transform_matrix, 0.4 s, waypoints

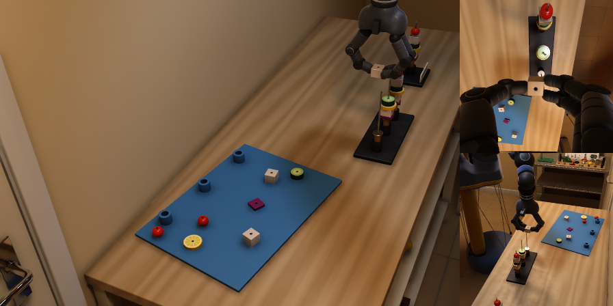R 127 -1035 217, 0 0 -100, -81 59 0, 24, tips 0 -25 158, 15 21 160, -15 21 160. Base. Camera 546 177 897, -3 -81 -58, -99 9 -8
matrix: -0.591 -0.807 0.004 0.127 -0.807 0.591 0.001 -1.035 -0.003 -0.002 -1.000 0.217; gripper: 0.024; thumb: 0.000 -0.025 0.158; index: 0.015 0.021 0.160; middle: -0.015 0.021 0.160
base: 0.000 0.000 0.000

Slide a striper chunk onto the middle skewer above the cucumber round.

matrix: -0.553 -0.833 0.004 0.082 -0.833 0.554 0.001 -1.067 -0.003 -0.003 -1.000 0.210; gripper: 0.009; thumb: 0.000 -0.022 0.158; index: 0.015 0.019 0.159; middle: -0.015 0.019 0.159
